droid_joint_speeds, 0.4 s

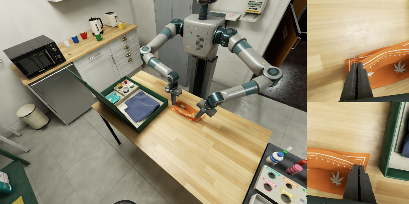R joints 82 5 -98 87 -101 77 -96, 588 104 60, 7 7 -100, 1 -100 -7, 2. L joints 72 61 -87 100 -86 64 -146, 592 325 58, 7 -36 -93, -3 -93 36, 2. Torso joints 744. Base. Camera 1238 583 978, -45 -50 -74, -66 74 -11

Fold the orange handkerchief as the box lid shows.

[-0.04, -0.10, -0.02, -0.29, 0.10, 0.06, -0.20, 1.00, -0.01, -0.11, -0.03, -0.15, -0.01, 0.07, -0.01, 1.00, 0.000, 0.000, 0.000, 0.000]
